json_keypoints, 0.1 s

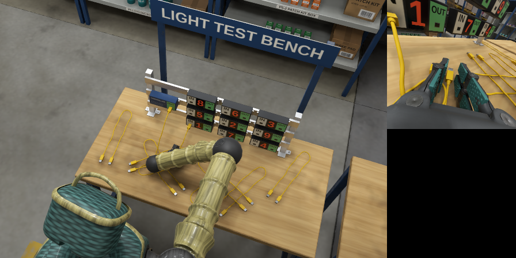R 781 -215 850, 54 -78 -30, -83 -56 -1, 25. Base. Camera -191 -264 2591, 54 4 -84, 11 -99 3
{"arm": {"points": [716.3, -120.8, 886.8, 799.7, -202.4, 850.6, 762.6, -227.6, 849.9]}, "base": [0.0, 0.0, 0.000]}

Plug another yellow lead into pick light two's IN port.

{"arm": {"points": [716.6, -120.9, 884.0, 799.9, -202.7, 848.1, 762.8, -228.0, 847.8]}}
